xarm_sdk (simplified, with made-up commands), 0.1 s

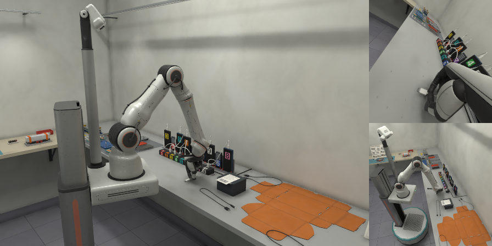R 478 230 792, 5 0 -100, 10 99 1, 0, tips 24 56 155, 27 74 157, 9 62 100, -14 57 89, -30 56 81. Base. Camera -144 -1293 1538, 35 91 -24, 93 -36 -1
arm.set_servo_cartesian([478.4, 229.8, 791.9, 179.7, 2.7, 174.1])
arm.set_gripper_position(0)
arm.move_thumb(24.1, 56.0, 154.9)
arm.move_index(26.8, 73.9, 157.2)
arm.move_middle(9.3, 61.6, 99.5)
arm.move_ring(-13.8, 57.2, 89.0)
arm.move_little(-29.7, 55.8, 80.6)
base.move(0.0, 0.0, 0.0)

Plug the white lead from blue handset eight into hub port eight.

arm.set_servo_cartesian([477.9, 230.1, 793.9, 179.6, 2.6, 174.2])
arm.move_thumb(25.2, 65.2, 150.6)
arm.move_index(28.4, 64.7, 152.1)
arm.move_middle(9.3, 61.6, 95.5)
arm.move_ring(-13.8, 58.2, 85.0)
arm.move_little(-28.7, 56.4, 77.6)
base.move(0.0, -0.1, 0.0)
